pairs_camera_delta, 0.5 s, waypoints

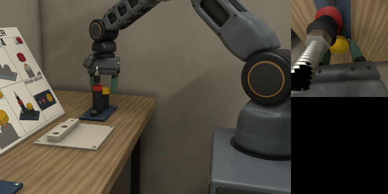R -137 -30 1063, -3 97 25, -98 -7 16, 56. Camera 318, 3 -97 -25

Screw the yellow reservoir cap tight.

position x=-11 y=+0 z=-3 rotation rx=+1.4 ry=-49.8 rz=-13.0
